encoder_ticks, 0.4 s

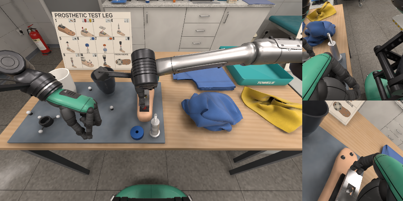R joints 106 23 -100 115 -125 83 -83, 459 30 918, 0 1 -100, 100 0 0, 79, tips 15 1 125, 24 95 126, 6 95 125, -10 43 56, -22 42 51. L joints 55 80 -50 127 125 -76 -31, 290 176 942, -47 -8 -88, -18 98 0, 0, tips 14 -39 125, 17 -50 125, 6 -44 73, -10 -40 65, -22 -39 59. Torso joints 221. Base. Head 0 42. Camera 148 0 1266, 63 0 -77, 0 -100 0
3249,2315,908,3360,631,2990,1102,79,15,1,125,24,95,126,6,95,125,-10,43,56,-22,42,51,2677,2959,1477,3491,3474,1187,1694,0,14,-39,125,17,-50,125,6,-44,73,-10,-40,65,-22,-39,59,221,0,0,2048,2048,2525

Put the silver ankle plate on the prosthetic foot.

3240,2313,898,3359,617,2984,1109,65,15,15,126,23,90,127,6,86,125,-11,42,56,-22,42,51,2677,2959,1477,3491,3474,1187,1694,0,15,-42,124,17,-52,125,6,-44,74,-10,-41,66,-21,-40,59,221,0,0,2048,2048,2525
